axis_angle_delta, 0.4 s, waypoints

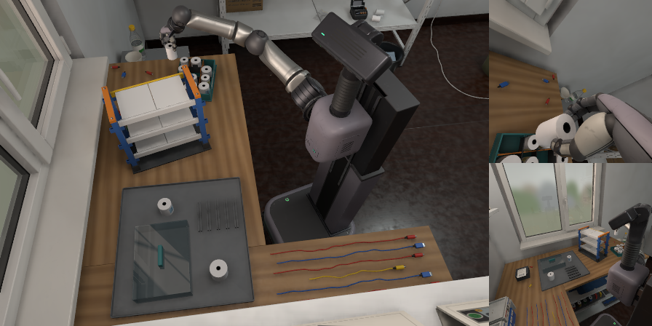R 467 -627 283, 0 0 -100, 45 -89 0, 35, tips 12 15 104, 20 62 105, 5 62 105, -8 36 47. Base. Camera 619 578 1207, -20 -50 -84, -93 37 0

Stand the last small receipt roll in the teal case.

position: -0.1 -0.5 -17.1; rotation: 0.00 0.02 -1.00 8.1; gripper: 2.0; thumb: 0.1 1.8 -0.4; index: -0.1 -0.9 -0.2; middle: 0.1 -0.7 -0.2; ring: 0.0 0.0 0.0
